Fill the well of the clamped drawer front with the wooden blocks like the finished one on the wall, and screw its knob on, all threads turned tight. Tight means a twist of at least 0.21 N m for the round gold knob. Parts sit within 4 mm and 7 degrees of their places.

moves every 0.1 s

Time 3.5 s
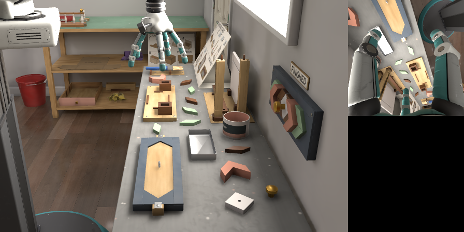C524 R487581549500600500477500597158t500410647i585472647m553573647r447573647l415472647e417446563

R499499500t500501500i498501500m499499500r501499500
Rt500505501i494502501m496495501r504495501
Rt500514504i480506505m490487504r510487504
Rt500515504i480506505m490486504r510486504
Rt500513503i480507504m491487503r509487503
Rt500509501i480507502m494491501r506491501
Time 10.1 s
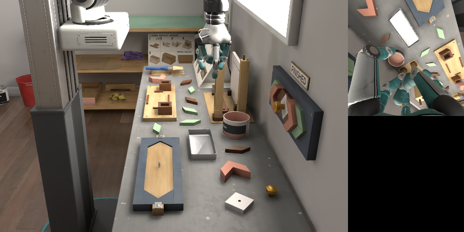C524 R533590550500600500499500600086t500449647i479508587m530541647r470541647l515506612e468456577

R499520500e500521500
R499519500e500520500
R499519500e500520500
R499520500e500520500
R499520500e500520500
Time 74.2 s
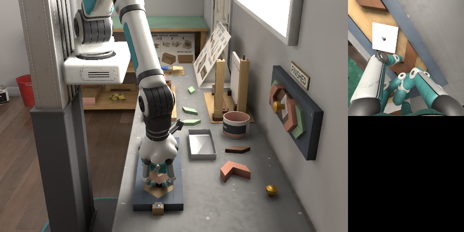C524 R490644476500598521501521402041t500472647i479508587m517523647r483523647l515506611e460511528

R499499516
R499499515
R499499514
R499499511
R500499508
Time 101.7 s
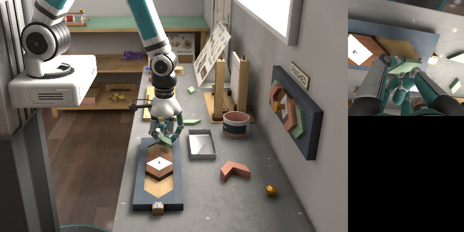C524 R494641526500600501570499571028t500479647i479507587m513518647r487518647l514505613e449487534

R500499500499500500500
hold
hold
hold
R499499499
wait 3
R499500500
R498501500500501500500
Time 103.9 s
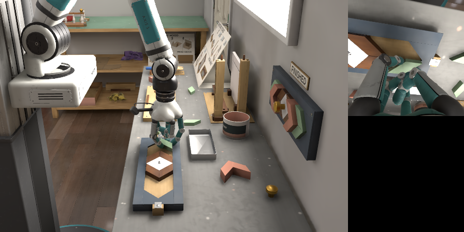C524 R494645527500600500571500571028t500477647i479507587m513518647r487518647l514505613e452489534

Rt500497500
Rt500497500m502501500r499501500
Rt500497500r498501500
Rm502501500
Rt500498499r499501500
Rt500497500m501502500r499502500
Rt500496500
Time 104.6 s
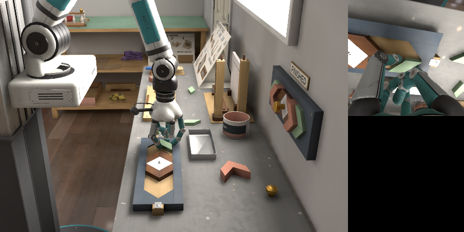C524 R494645527500600500571500571037t500471646i479507587m515520647r485520647l514505613e452489534

Rt500495501m501502500
Rt500495501m501502500r499502500
Rm501502500r499502500
R499498500t500499500i501499506m503505501r496505501l507502486
R499492500t500500499r497504501
R499486500t500501499l506502486
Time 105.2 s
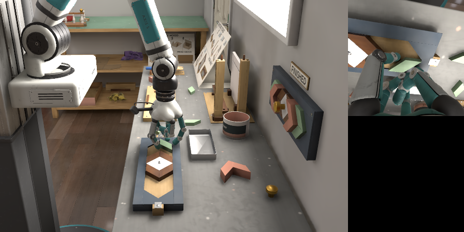C524 R494644527500600500571500571047t500466647i479507587m518524647r482524647l515505612e451489534

R500484503500499500500m501502500r499502500
R503485509500496500500t500501500l506502486
R509490521500491500500r499501499
R515496533501486500500
R518499543501483500500
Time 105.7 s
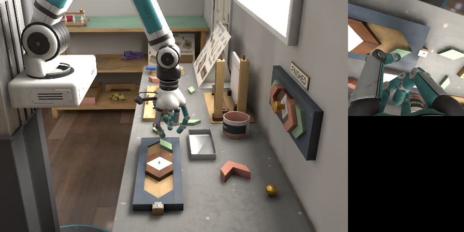C524 R498638536500600500561500579049t500467647i478507587m519526647r481526647l515505611e448486539

R521499549500480500500
R522499551500479500500
R522499551501479500500
R522500551501479500500
R522500550501480499500
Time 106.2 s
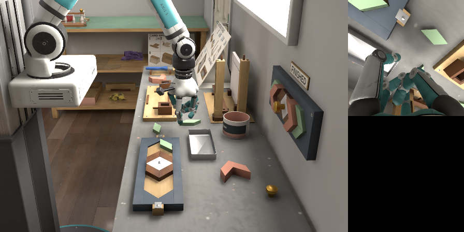C524 R510638564500600499527501596049t500467647i478507587m519526647r481526646l515505611e454491552

R519501544501482499500
R515503536501485500500
R509507522501490500500
R504510510
R501507502
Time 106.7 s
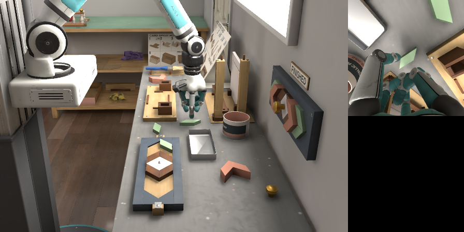C524 R518640580500600500504500600049t500467647i478507587m519526647r481526646l515505611e460497560

R500502499500500500500
hold
hold
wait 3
R499503500l504501493
R499509500
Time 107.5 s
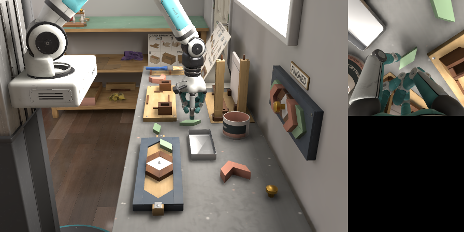C524 R518642581500600500504500600049t500467647i478507587m519526647r481526646l515505611e460498561

R499513499l504501493
R499514499l504501494
R499512499
R498509499
R498504499
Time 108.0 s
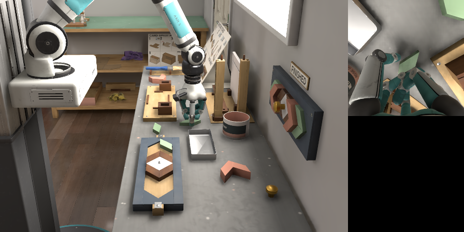C524 R518649581500600500504500600049t500467647i478507588m519526647r481526646l515505613e464502562

hold
R499499499
hold
Rt500503502m498497501r502497501
hold
Rt500504502
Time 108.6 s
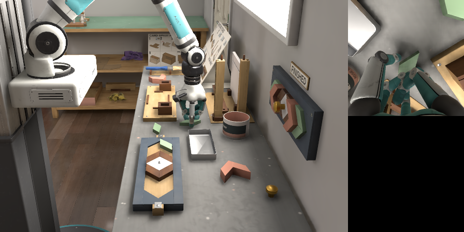C524 R518650581500600500504500600044t500469648i478507588m517524648r482524647l515504613e464502562

Rt500507499m498497500r502497500
Rt500509498m497496499r502497500
Rt500508498m497496499
Rm497496499r502497500
Rm497496500r503497500
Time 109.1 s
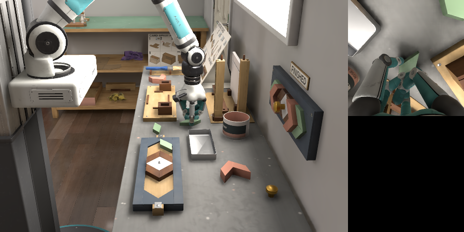C524 R518650581500600500504500600032t500479647i478507588m514520647r485521648l515504613e464502562

Rt500502499m497496499r503496499
Rt500504498m497495498r503496499
Rt500506498m497494498r503495499
Rt500508497m497493497
Rt500509495m497492496r503494498
R499498499t500506497i501500504m500495498r501495498l502501496
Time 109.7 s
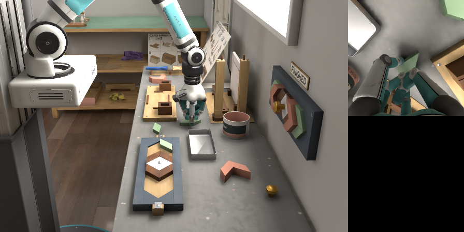C524 R518650581500600500504500600027t500479647i478507588m512518647r487519648l515504613e464502562

R499492499t500505498r500495498
R499484498500499499500t500504498m500497499
R496475494500497499500t500505498r500495498l502501496
R491471486500494500500
R482479471500488500500
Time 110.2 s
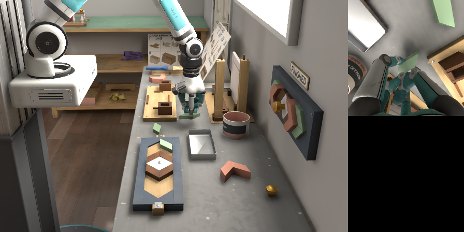C524 R517642579501600500501500600028t500478647i479507588m513518647r487518647l514505613e458496559

R474490458500482500500
R470496451500479501500
R469498451500479501500
R470499451500479500500
R470500451500479500500
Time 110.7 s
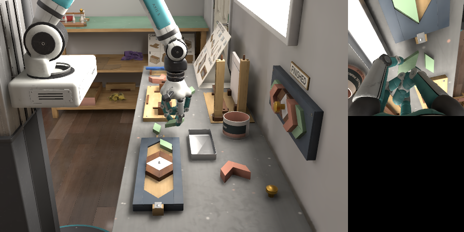C524 R503638556500600500467500594028t500478648i479507588m513518647r487518647l514505613e449487547

R469500451499478500500
R470499452499479500500
R473500457499481500500
R478502464499484500500
R486506477499490500500
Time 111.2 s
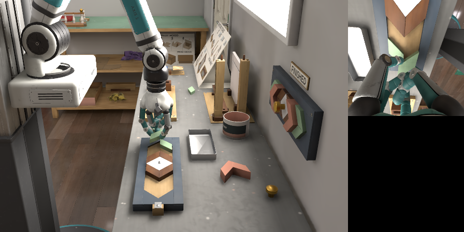C524 R486638530500600500433500574028t500478648i479507588m513518647r487518647l514505613e443484536

R492508488500495500500
R496506495
R499502498499499500500
hold
hold
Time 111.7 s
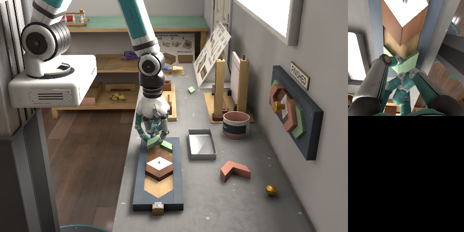C524 R485641527500600500429500570028t500478648i479507588m513518647r487518647l514505613e445485534

R499499500
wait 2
R498500500
R498501500500499500500
R498502500
R499503500
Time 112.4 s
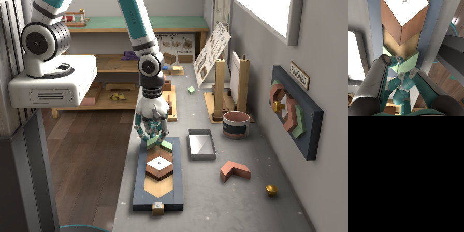C524 R484642527500600500429500570028t500478648i479507588m513518647r487518647l514505613e445485534

R499504500
R499504500
R500502499
R501501499
R501502499
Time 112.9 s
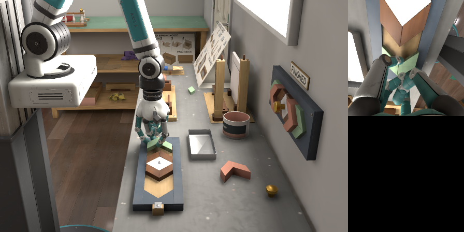C524 R485644527500600500428500570028t500478648i479507588m513518647r487518647l514505613e447486534

R500503500
R499502501
R499501502
R499500502
hold
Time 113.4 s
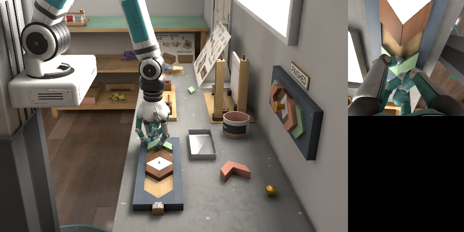C524 R485645528500600500429500570027t500478648i479507588m513517647r487517647l514505613e448487534

hold
Rt500497500m501502500r499502500
hold
Rt500497500
Rt500497500m501501500
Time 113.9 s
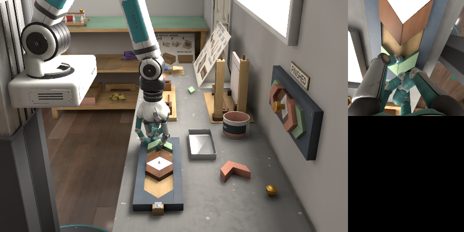C524 R485645528500600500428500570032t500473648i479507588m513519647r487518647l514505613e449487534

Rt500497500m502501500r498501500
hold
Rt500498499m501502500r498501500
Rt500498499m501502500r499502500
Rt500497500
Rt500495501m501502500r499502500
Rt500495501
Rt500495501m501502500r499502500
R499498499t500496500i502499506m505506501r496506501l507502486
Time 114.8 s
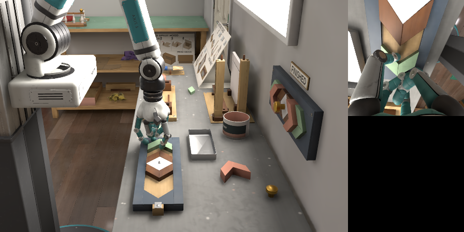C524 R485645528500600500429500570042t500466648i479507588m515522647r484521647l514505613e449487534

R499491499m504506501r496506501
R500484501t500500499l506502486
R502483506501503500500m502502500r498503500
R506486513501506500500t500501499m501501499r499502499
R514492527500512500500l506502486
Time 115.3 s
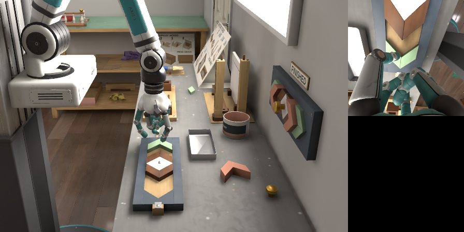C524 R486638531500600500432500573053t500465647i479507587m520527647r480527647l515505611e443484536

R521497540500518500500i501499506
R526499549500522500500t500501500
R528500553501524500500
R529500554501525500500
R528499554501525500500
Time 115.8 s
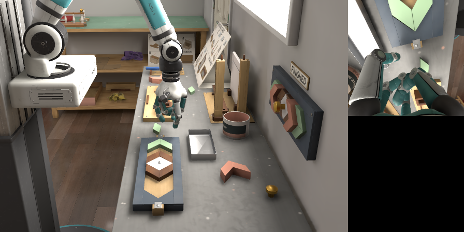C524 R500638557500600499466501594053t500466647i479507587m520528647r480528647l515505611e449487549

R527499555501526500500
R525499556501526500500
R523499557501526499500
R520499558501526499500
R517499558501525500500
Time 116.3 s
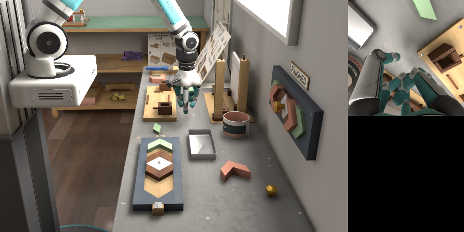C524 R514638588500600499513501599053t500466647i479507587m520528647r480528647l515505611e456495563

R515499559501525500500
R513499560501526500500
R510499560501526500500
R506499560501526499500
R504499561501525499500
